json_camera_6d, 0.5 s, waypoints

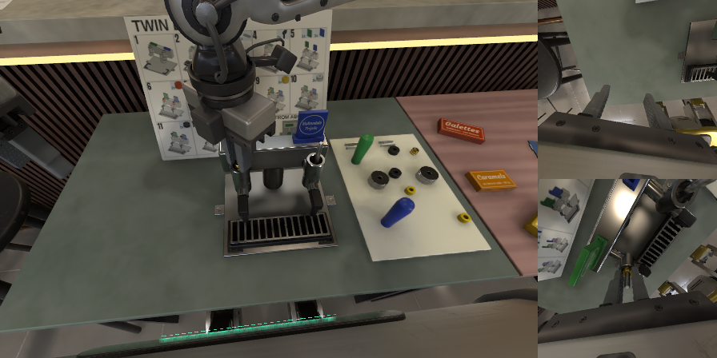R -48 -31 346, 0 57 82, 77 52 -36, 15. L -302 -22 281, 0 57 82, 97 20 -14, 59. Base. Head -6 55. Camera 428, 0 -57 -82
{"right": {"position": [-0.048, -0.031, 0.346], "rotation": [0.634, -0.635, 0.441, 0.773, 0.520, -0.364], "gripper": 0.015}, "left": {"position": [-0.302, -0.022, 0.281], "rotation": [0.245, -0.794, 0.556, 0.970, 0.200, -0.142], "gripper": 0.059}, "base": [0.000, 0.000, 0.000], "head": [-0.105, 0.961]}

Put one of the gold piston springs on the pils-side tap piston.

{"right": {"position": [-0.049, -0.030, 0.347], "rotation": [0.634, -0.635, 0.441, 0.773, 0.521, -0.363], "gripper": 0.026}, "left": {"position": [-0.302, -0.022, 0.281], "rotation": [0.245, -0.794, 0.556, 0.970, 0.200, -0.142], "gripper": 0.059}, "base": [0.000, 0.000, 0.000], "head": [-0.108, 0.960]}
